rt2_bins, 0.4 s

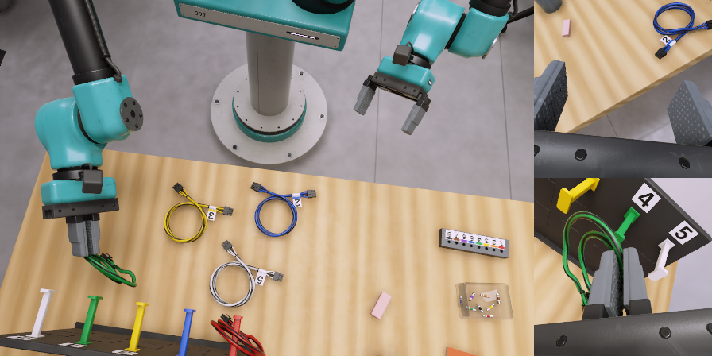R 837 -92 260, 89 34 -30, 45 -61 65, 6. L 461 333 188, 87 -22 -45, -40 -83 -38, 94. Camera 861 198 868, -31 -7 -95, -24 97 0

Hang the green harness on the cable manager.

0 131 131 131 127 121 126 254 128 128 128 128 128 128 0
